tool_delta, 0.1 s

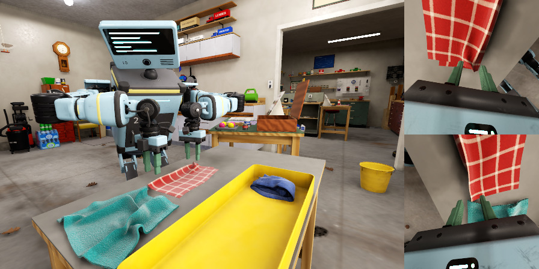R -178 236 638, -1 100 0, 84 1 -54, 38. L -47 252 826, 0 100 0, -89 0 45, 38. Base. Camera 302, 0 18 98, 100 2 0

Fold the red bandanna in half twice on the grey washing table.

R500500500500500500500 L500500504500500500500 B500500500
